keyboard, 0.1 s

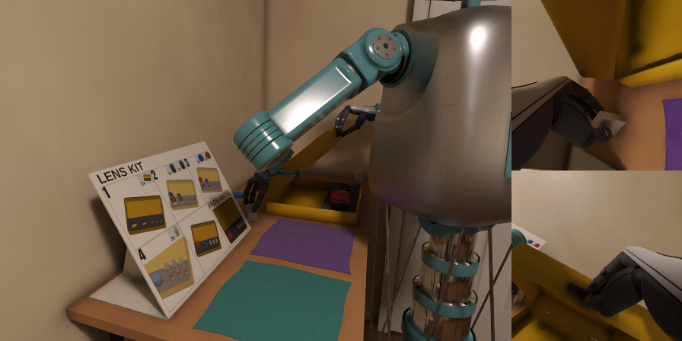R 293 128 1096, -66 74 -11, -74 -62 28, 2, tips 16 30 124, 19 47 124, 5 48 124. L -10 358 960, -25 96 -10, 38 0 -92, 26, tips 15 -27 124, 21 -67 125, 4 -68 125. Base. Camera 407, 0 24 97, 100 0 0

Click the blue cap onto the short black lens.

R> x2 L> r10
